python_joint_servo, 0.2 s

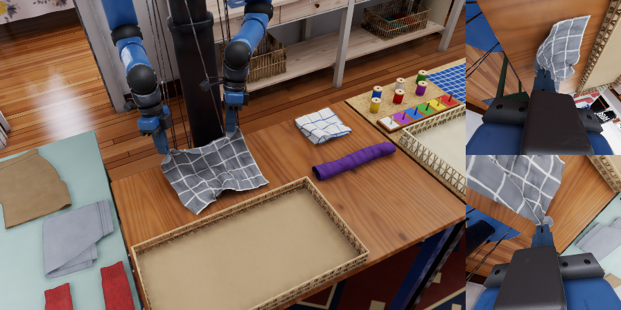R joints -10 -6 106 1 -90 -51, 423 -148 142, 19 5 -98, 86 -49 14, 2. L joints -24 -13 111 6 -81 109, 371 60 142, 24 -21 -95, 97 -5 26, 2. Torso joints 835. Base. Camera 1243 -28 872, -71 7 -70, 17 98 -7
right.servo_j([-0.177, -0.099, 1.848, 0.017, -1.568, -0.888])
right.gripper.move(0.002)
left.servo_j([-0.411, -0.226, 1.944, 0.101, -1.419, 1.908])
left.gripper.move(0.002)
torso.move(0.835)
base.move(0.000, 0.000, 0.000)

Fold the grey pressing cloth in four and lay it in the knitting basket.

right.servo_j([-0.173, -0.139, 1.844, 0.017, -1.539, -0.893])
right.gripper.move(0.000)
left.servo_j([-0.442, -0.255, 1.923, 0.102, -1.379, 1.936])
left.gripper.move(0.001)
